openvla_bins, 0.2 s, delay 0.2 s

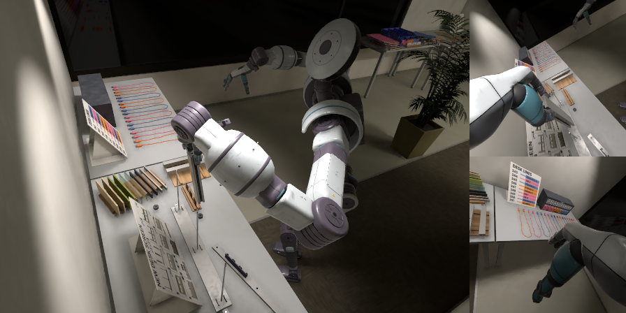R 12 -419 1793, -8 78 63, -97 -19 11, 119, tips 21 -14 152, 30 130 154, 6 130 155. L -138 1 980, 4 75 66, 45 58 -68, 14, tips 22 -37 153, 22 -88 154, 9 -56 79. Base. Camera 1150, 8 -77 -63

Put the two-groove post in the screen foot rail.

128 128 128 128 128 128 255 128 128 128 128 128 128 128 128 128 129 131 124 128 128 128 0 128 128 128 128 128 128 128 128 128 128 128 128
